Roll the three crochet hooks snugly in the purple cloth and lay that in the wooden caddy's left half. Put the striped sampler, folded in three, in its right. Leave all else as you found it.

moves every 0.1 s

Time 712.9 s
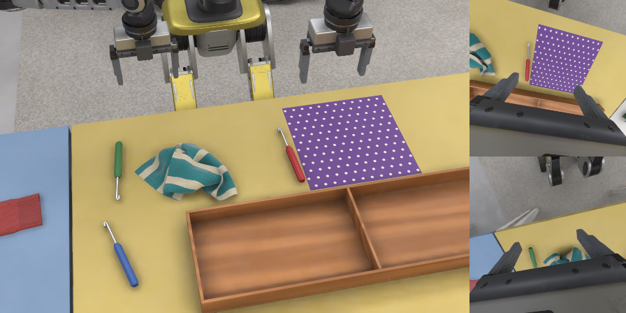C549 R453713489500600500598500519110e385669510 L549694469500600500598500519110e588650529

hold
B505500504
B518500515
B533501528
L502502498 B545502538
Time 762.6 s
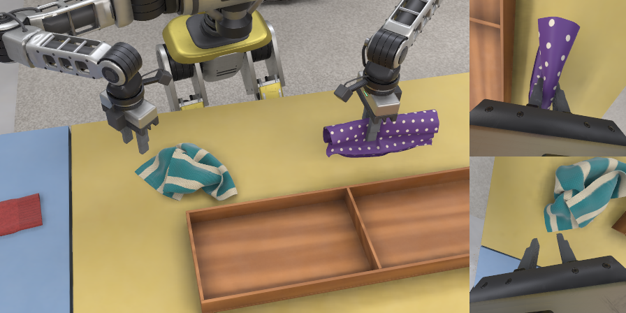C549 R449723449500600500577500436036e387681484 L573725457501600493481507598017e609658521

L541507479497500499500
L536507475497500499500
L526505471497500499500
R500500500 L516503468497500499500
L508501469
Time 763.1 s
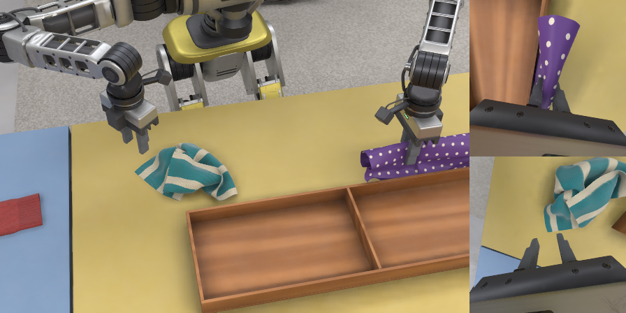C549 R449723449500600500577500436036e387681484 L590728442502599488481512597017e608664517

L505501474498500500500e485503482
L503501484e490501490
L501500492
hold
hold
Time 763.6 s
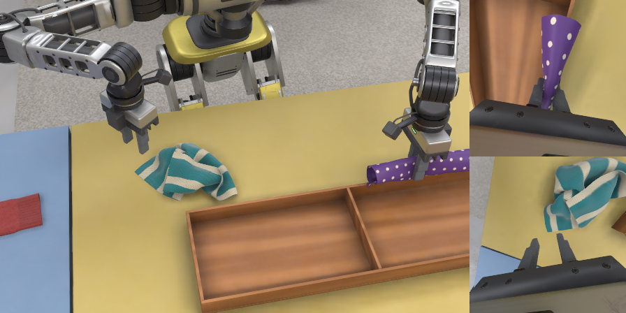C549 R449723449500600500577500436036e387682484 L591728434502599487481514597017e603665512

hold
hold
L503502487494500498500
L506505473488500497500
L506510470485500497500
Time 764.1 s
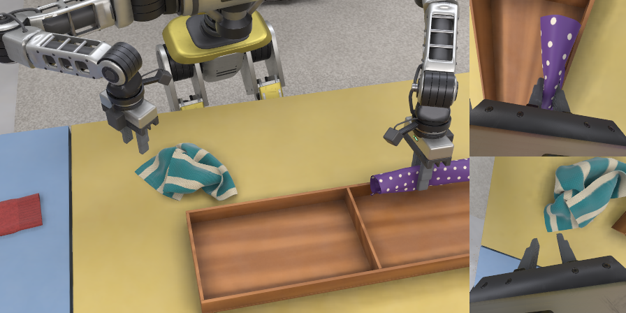C549 R449723449500600500577500436036e387682484 L593730426505597475482525595017e603667511

L505513472483500497500
L505514475482500496500
L505514477482500496500
L505511480483500497500
L504508484485500497500
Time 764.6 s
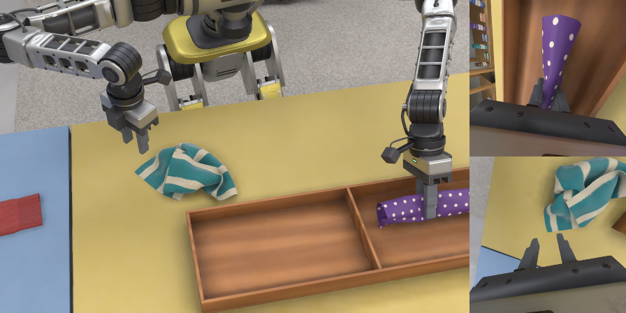C549 R449723449500600500577500436036e387682484 L596736414510585448484553583017e605672511

L501505490490500498500
L500502495495500499500
L500500498498500500500
hold
hold
hold
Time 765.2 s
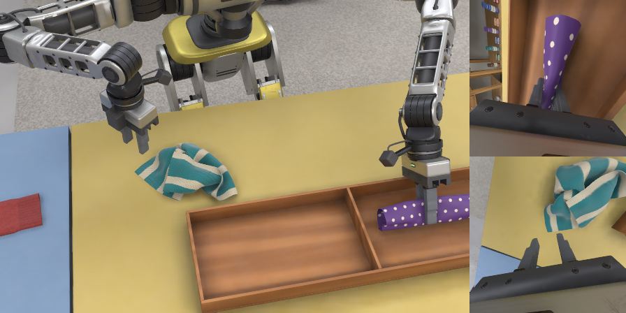C549 R449723449500600500577500436036e387682484 L596737411512579439485562577017e605673512

L500499502503500500510
L500497503507500501518
L499498504508500502500
L499498505508500502513
L498496508510500502500
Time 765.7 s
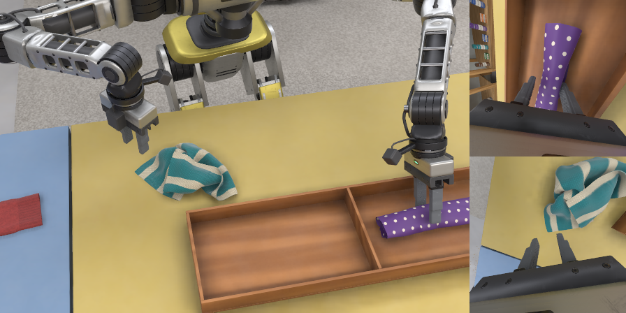C549 R449723449500600500577500436036e387682484 L596736413510585448484553583048e604672510

L498497510512500502500
L498489508509500502500
L498480506505500501500
L500474505
L500472503501500501500
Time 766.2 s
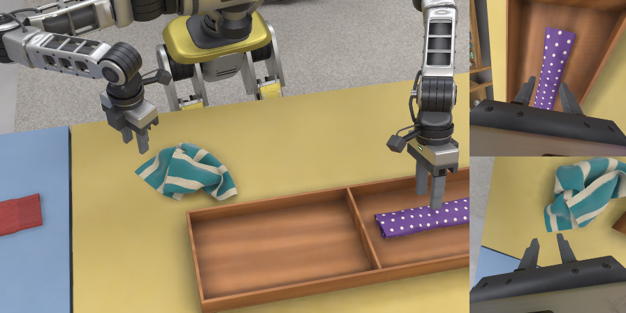C549 R449723449500600500577500436036e387682484 L595726417508591460483541590048e602668510

L499467502501500507500
L497462503502499512500
L487467515502499516500e508488511
L475476527502500518500
L467486537502499520500
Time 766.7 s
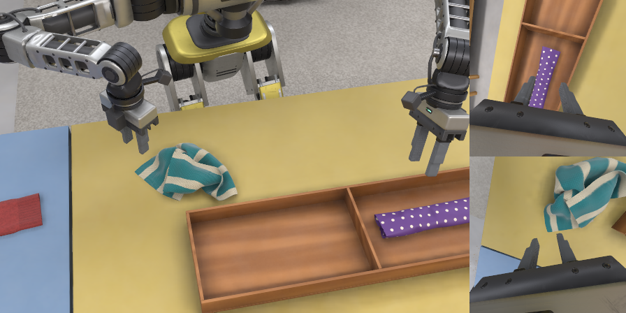C549 R449723449500600500577500436036e387681484 L589711424487592463473533591048e606663516

L461494543503499522497
L457498547502499524500
L455499549502499524500
L456501549501499524500e522513538
L458501547501499524500
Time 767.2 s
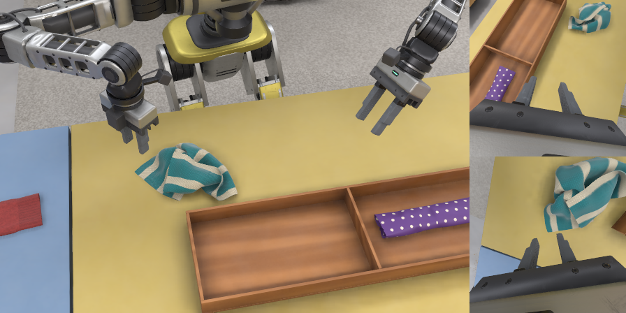C549 R449723449500600500577500436036e387681484 L564709452447577465460514591045e620668536

L461501543500499522500
L464501539500500519500
L469501534500500517500
L474501528500499515500
L484500518500500509500
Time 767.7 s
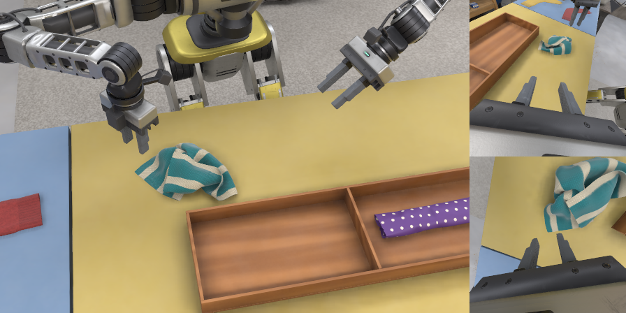C549 R449723449500600500577500436036e387681484 L548709469427557464456501590045e626677551

L492500509500500504500
hold
hold
hold
R500513500500499500500
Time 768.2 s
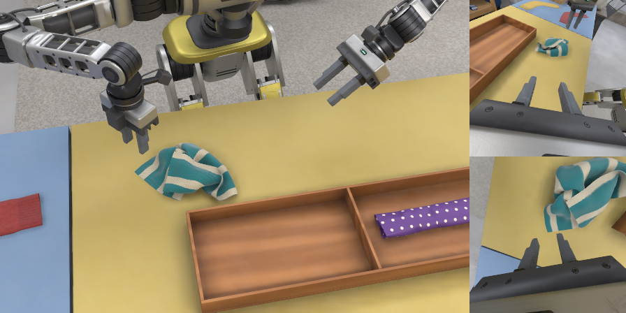C549 R449724449500600500577500437036e387681484 L546709472425555463456500590045e627678552

R500525500
R499530499500499500500
R499529499
R499524500500499500500
R500519500
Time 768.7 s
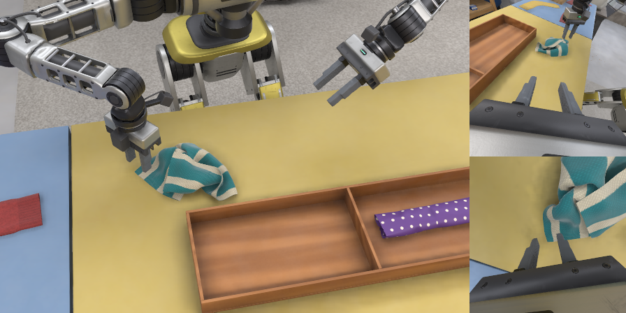C549 R449738449500600500578500438036e386684485 L546709472425555464456500590045e627678552

R500514500
R500510500
R502505499
R503502498500500500491
R504502497
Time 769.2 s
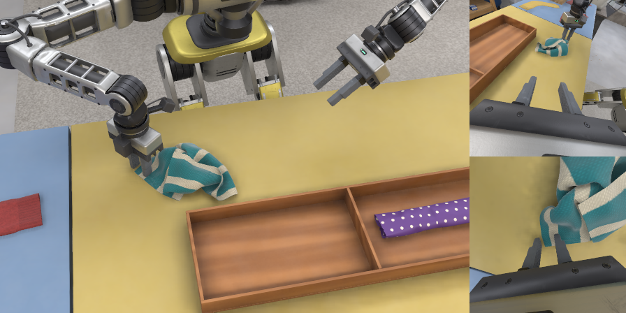C549 R450742448500600500579499438027e387685485 L546709472425555464456500590045e627678552

R503502497500500501492
R503502497
R503502497501500500491
R504502497
R503502498
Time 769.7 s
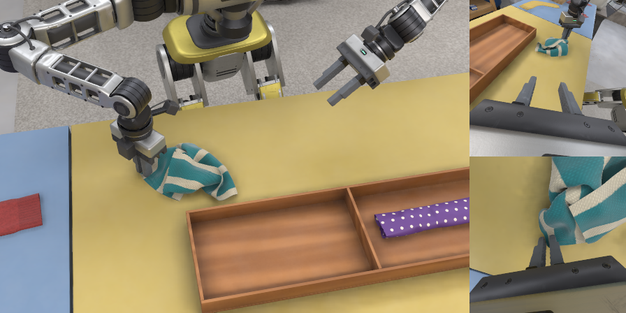C549 R452742446500600500579500438010e389685482 L546709472425555464456500590045e627678552

R502502499
hold
hold
R500502500500500500495
R500502500500500500495
hold
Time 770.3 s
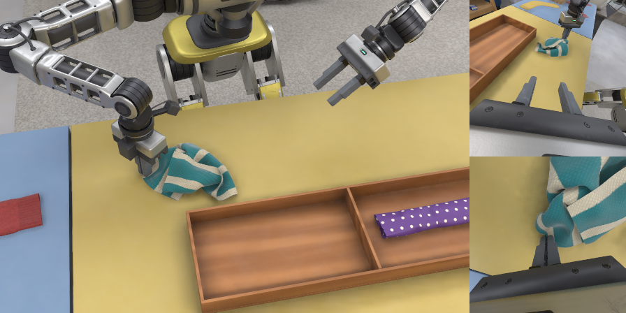C549 R452742446500600500579500438003e389685482 L546709472425555464456500590045e627678552

hold
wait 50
R500496500501501500500
R500487500501503499500
R500473500501506497500
R500461500501509496500
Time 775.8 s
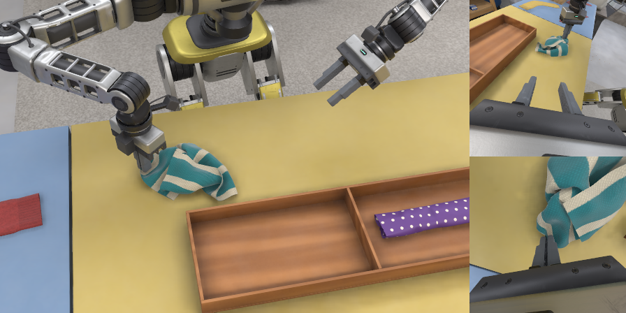C549 R452736446502600501575499434003e389684482 L546709472425555464456500590045e627678552

R500451500502511495500e499489503
R501445500502512495500e500486501
R504443501501512495500
R508444502501512494500
R514446503501512494500
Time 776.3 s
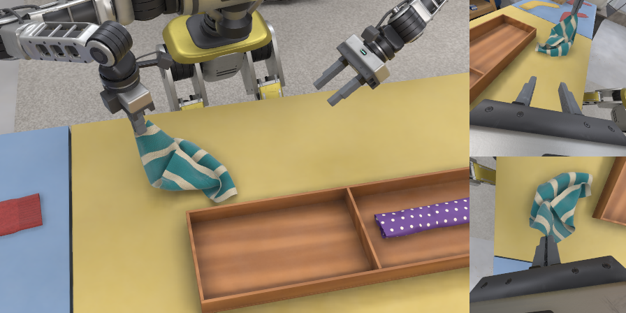C549 R454706447513599501559493419003e389677482 L546709472425555464456500590045e627678552

R521448504501512494500
R528450505500512494500
R531453506500512494500
R532457506500512494500e522475486
R532460506499512495500e522474489
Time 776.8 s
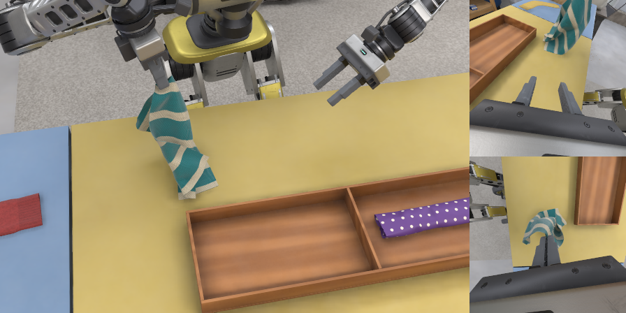C549 R469679449524597497537488408003e400666473 L546709472425555464456500590045e627678552

R530464506499510495500e522476491
R526469505499509495500
R522474504499508496500
R519477504499506497500
R515482503499505497500
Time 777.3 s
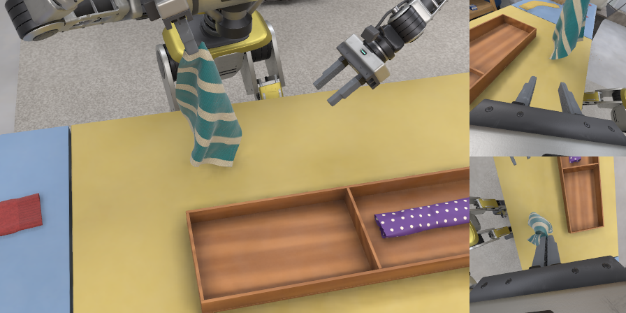C549 R482662452530595491521484403003e411655469 L546709472425555464456500590045e627678552

R511486502500504498500
R507490501500503499500
R505495501
R502498500499500499500
hold
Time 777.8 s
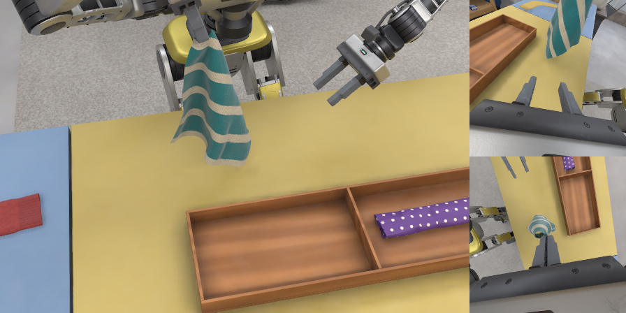C549 R486658453532594489516483403003e414652469 L546709472425555464456500590045e627678552

hold
hold
hold
hold
hold
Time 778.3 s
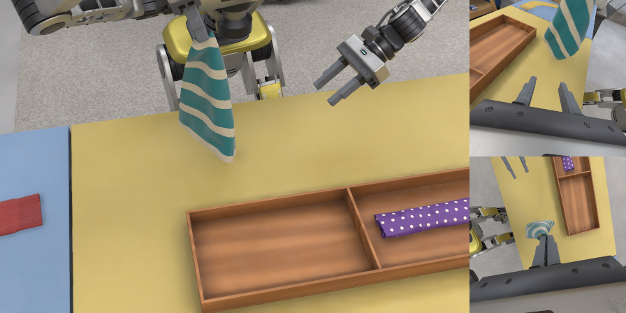C549 R486657453532594488516483403003e414652469 L546709472425555464456500590045e627678552

hold
hold
hold
hold
hold
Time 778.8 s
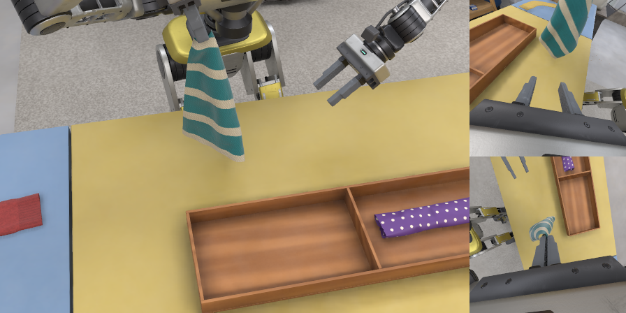C549 R486657453532594489516483403003e414652469 L546709472425555464456500590045e627678552

hold
hold
hold
hold
hold
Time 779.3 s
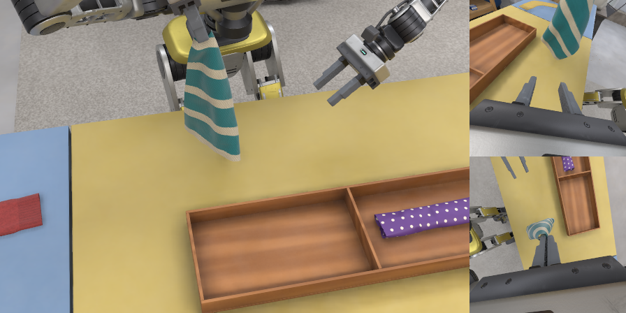C549 R486657453532594489516483403003e414652469 L546709472425555464456500590045e627678552

hold
hold
hold
hold
hold
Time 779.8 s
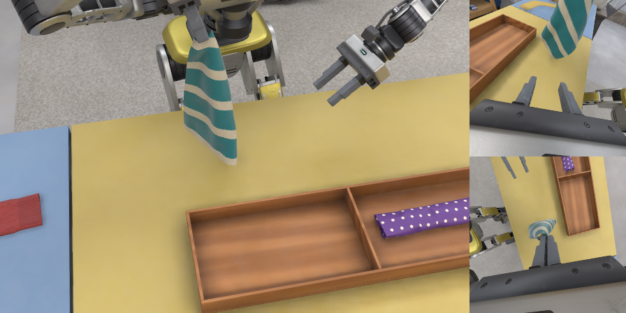C549 R486657453532594489516483403003e414652469 L546709472425555464456500590045e627678552

hold
hold
hold
hold
hold
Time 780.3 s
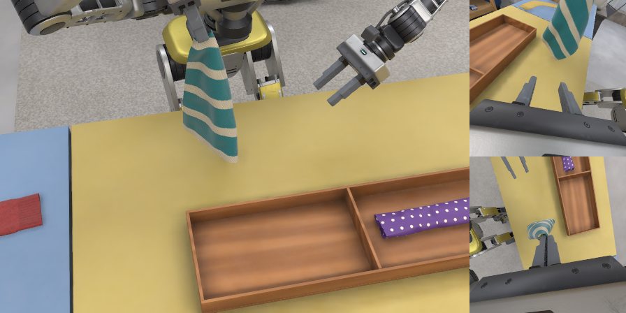C549 R486657453532594489516483403003e414652469 L546709472425555464456500590045e627678552

hold
hold
hold
hold
hold
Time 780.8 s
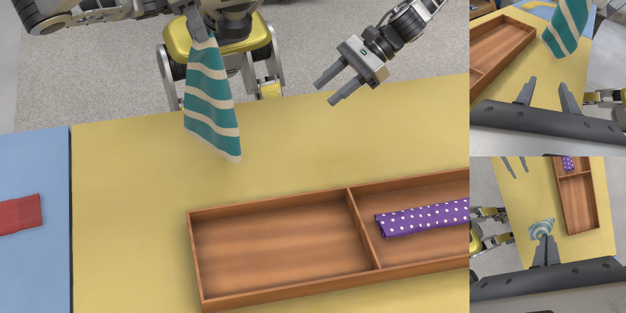C549 R486657453532594489516483403003e414652469 L546709472425555464456500590045e627678552

hold
hold
hold
hold
hold
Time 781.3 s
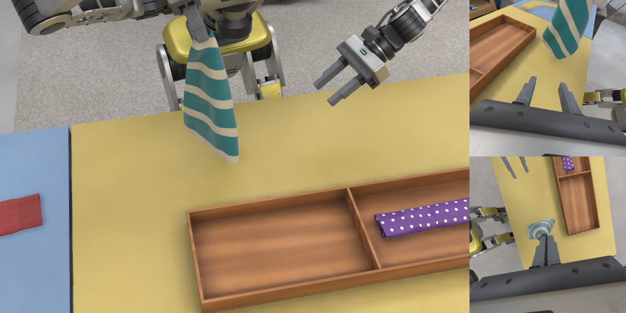C549 R486657453532594489516483403003e414652469 L546709472425555464456500590045e627678552

hold
hold
hold
hold
hold
hold
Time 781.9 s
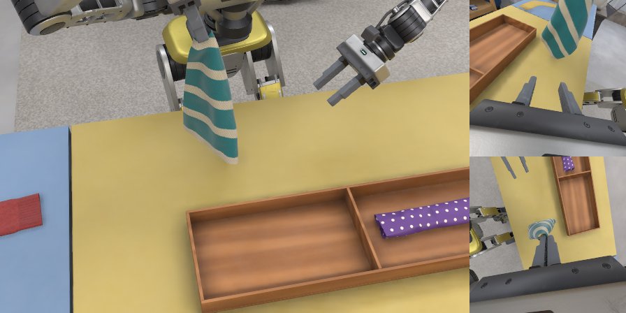C549 R486657453532594489516483403003e414652469 L546709472425555464456500590045e627678552

hold
hold
hold
hold
hold
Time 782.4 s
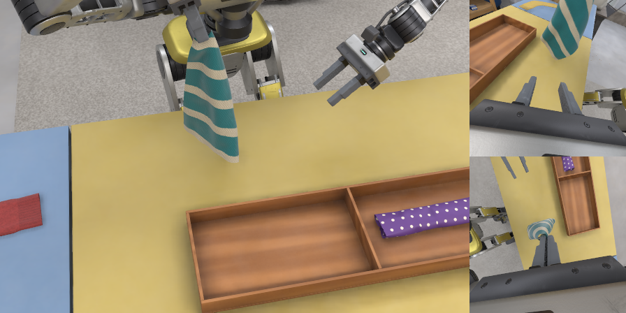C549 R486657453532594489516483403003e414652469 L546709472425555464456500590045e627678552

hold
hold
hold
hold
hold
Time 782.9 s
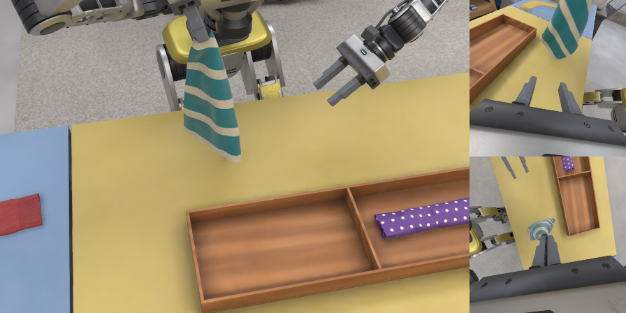C549 R486657453532594489516483403003e414652469 L546709472425555464456500590045e627678552

hold
R500494500501502500500e501491505 L481506494500505500503
R500487500501504501500e502484508 L461512488500509500506e490497458
R500485499501507501500e504481509 L448515485500512500500e483498446
R500487500502510502500e505482510 L445516484500513500500e477503442
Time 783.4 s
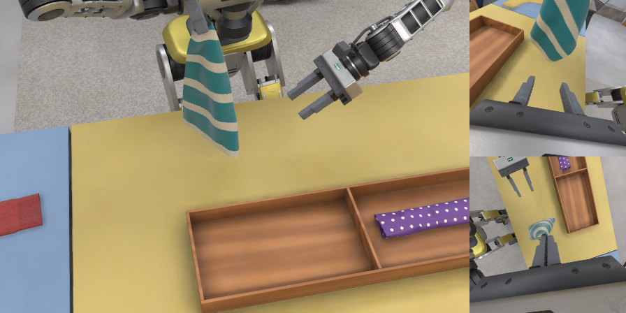C549 R486652453530595488508485402003e415646471 L529714467420555475470500595051e622677537

R500492500503514503500e505484509 L448516485500512500500e473507447
R500497500504517503500e503485510 L456513487499509501500e474507457
R500499500504521503500 L474507492499505501500e484506476
R500500500505524503500 L492502498500502500500
R501500500507526503500
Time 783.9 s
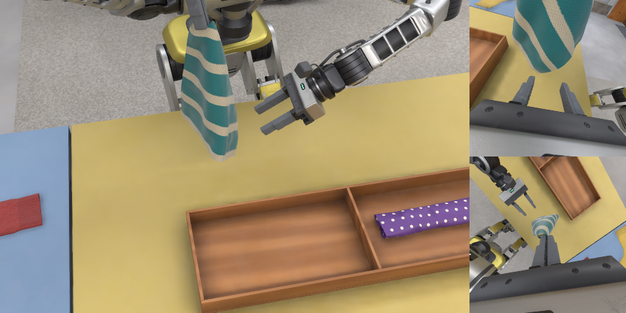C549 R486651453519597487471493404003e418639476 L513719462418554485482500598051e612680518

R500500500507528502500
R499500500507528501500
R500500501508528501500e506492505 L500500500
R500500500508529500500
R500499500508529499500
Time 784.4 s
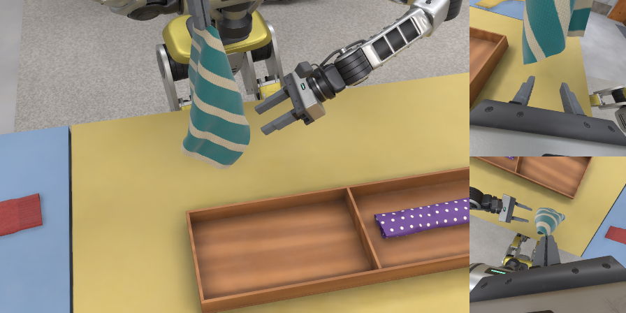C549 R486651453512599493426505433003e422634478 L513719462417554485482500598051e612680518

R500500500508528498500
R500500500507528497500
R500500500507529496500
R500500500507529496500e495497507
R500500500506529495500
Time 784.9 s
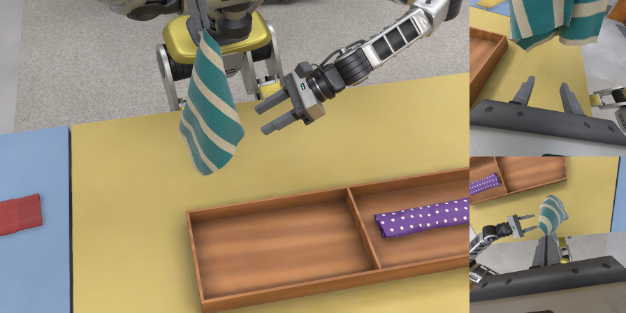C549 R486651453517598499403517483003e421633479 L513719462418554485482500598051e612680518

R500499500505528494500
R500500500504527494500
R500500500504526494500
R500500500503523494500
R500500500502520495500
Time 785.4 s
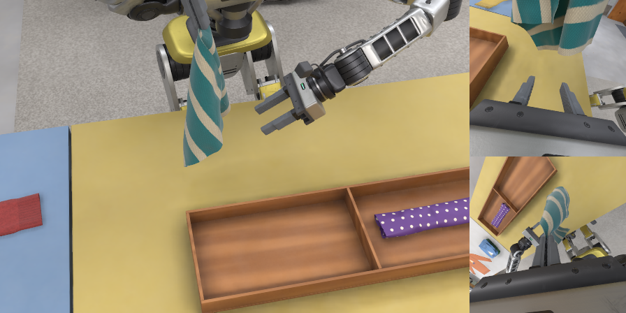C549 R486651453528596495409528532003e415634483 L513719462418554485482500598051e612680518

R500500500502518496500
R500501500501515496500
R500506500500512497500
R500512500500509498500
R500513500500506498500
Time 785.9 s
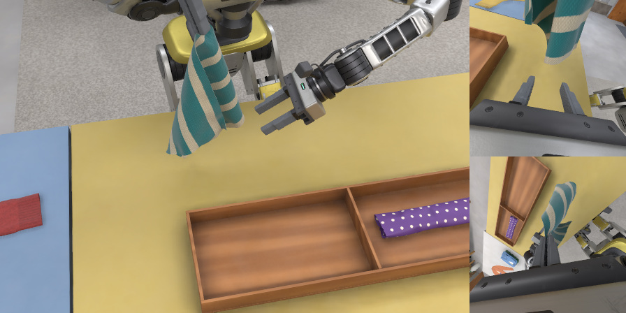C549 R486654453531594489421532552003e411635485 L513719462417554485482500598051e612680518

R500512500500503499500
R500508500
R500504500500501500500
hold
hold
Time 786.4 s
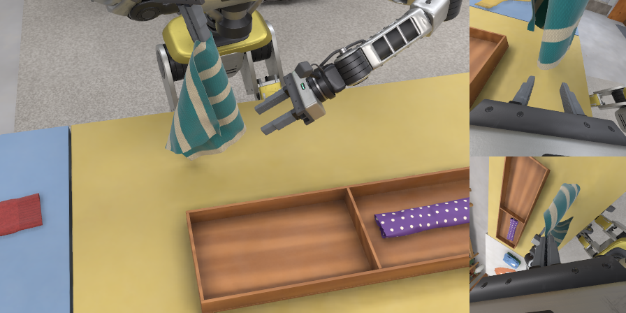C549 R486657453532594488423533554003e409637485 L513719462418554485482500598051e612680518

hold
hold
hold
hold
hold
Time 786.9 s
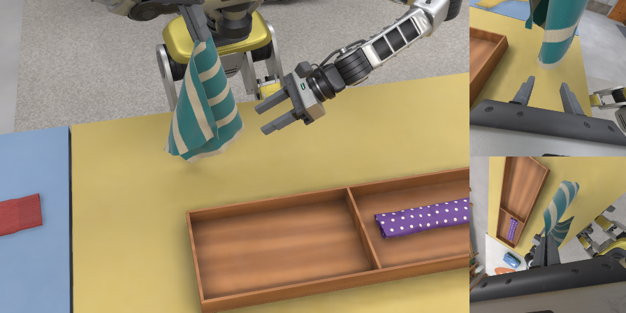C549 R486657453532594488423533554003e409637485 L513719462418554485482500598051e612680518

hold
hold
hold
hold
hold
